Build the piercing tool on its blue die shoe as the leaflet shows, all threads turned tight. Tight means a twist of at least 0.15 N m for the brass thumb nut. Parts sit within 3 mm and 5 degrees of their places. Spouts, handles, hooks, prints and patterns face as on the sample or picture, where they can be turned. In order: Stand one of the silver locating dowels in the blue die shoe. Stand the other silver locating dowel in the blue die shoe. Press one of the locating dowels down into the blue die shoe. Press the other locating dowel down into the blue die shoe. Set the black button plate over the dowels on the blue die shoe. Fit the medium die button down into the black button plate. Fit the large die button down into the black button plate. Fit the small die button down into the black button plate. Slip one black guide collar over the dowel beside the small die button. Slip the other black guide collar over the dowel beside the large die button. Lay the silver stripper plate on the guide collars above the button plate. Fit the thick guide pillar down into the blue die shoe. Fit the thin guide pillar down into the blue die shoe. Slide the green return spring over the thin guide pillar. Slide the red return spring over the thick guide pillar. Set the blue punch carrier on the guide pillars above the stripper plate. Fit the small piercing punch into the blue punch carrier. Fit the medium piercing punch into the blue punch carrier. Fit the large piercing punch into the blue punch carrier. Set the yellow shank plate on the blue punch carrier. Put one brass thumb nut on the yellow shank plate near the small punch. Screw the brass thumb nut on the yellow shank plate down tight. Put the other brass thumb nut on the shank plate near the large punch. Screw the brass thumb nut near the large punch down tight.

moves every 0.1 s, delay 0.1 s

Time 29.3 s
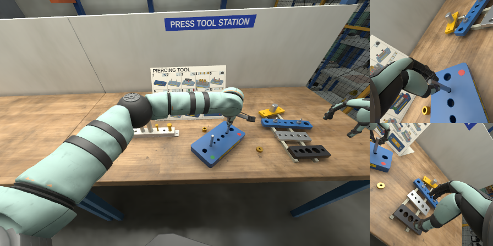C543 R618576322500600500498500600065t513500604i520578606m505578605e631543226 L547605357503600500462501407004t513469604i520452605m505453605e464554316

L499503499506500502500
L499505499
L499505499502500500500
L498504499501500500500
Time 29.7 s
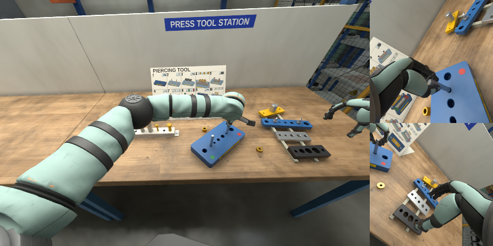C543 R618576322500600500498500600065t513500604i520578606m505578605e631543226 L547608357502600506462506408004t513469604i520452605m505453605e465555316

L498504499e503500499
hold
hold
hold
